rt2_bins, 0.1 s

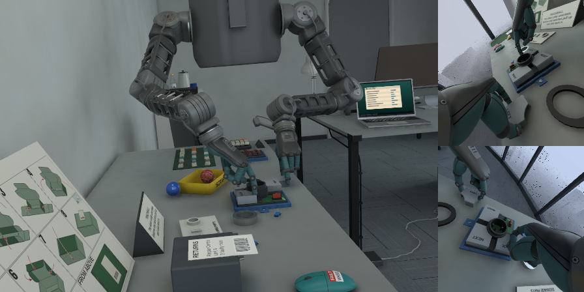R 613 -106 56, -6 -18 -98, 29 94 -19, 0, tips 32 78 94, 29 110 121, 5 40 64, -10 38 59. L 452 74 23, 0 -1 -100, -100 1 0, 30, tips 15 -15 124, 15 -74 125, 7 -45 63, -10 -43 56. Base. Camera 1637 -175 391, -98 5 -21, 6 99 -8

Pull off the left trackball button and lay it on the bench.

0 128 128 128 128 128 128 255 128 128 128 128 128 128 128 128 128 128 128 128 128 128 128 128 128 128 167 128 130 128 128 126 128 128 128 128 128 128 128 128 128 128
